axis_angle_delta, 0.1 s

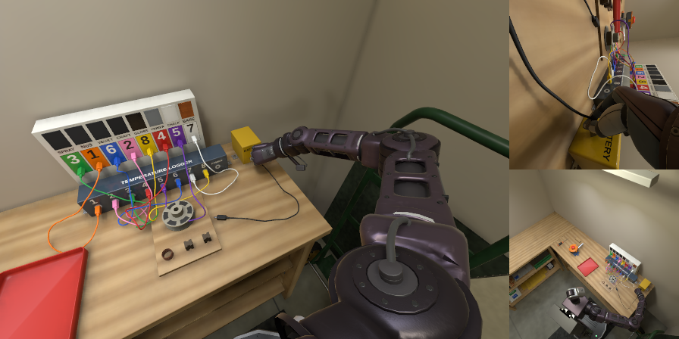R 539 -378 38, 65 -15 -74, 23 97 0, 0, tips 16 33 105, 16 38 104, 5 38 53, -8 36 47, -18 35 43. Base. Head -37 46. Camera 109 -50 552, 56 -42 -72, -60 -80 0

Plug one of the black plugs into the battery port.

position: 1.5 -0.5 0.2; rotation: -0.29 -0.76 -0.58 1.0; gripper: 0.0; thumb: -0.1 1.9 -0.8; index: 0.2 -1.5 -0.8; middle: 0.0 0.0 0.0; ring: 0.0 0.0 0.0; little: 0.1 -0.1 0.1
base: 0.0 0.0 0.0
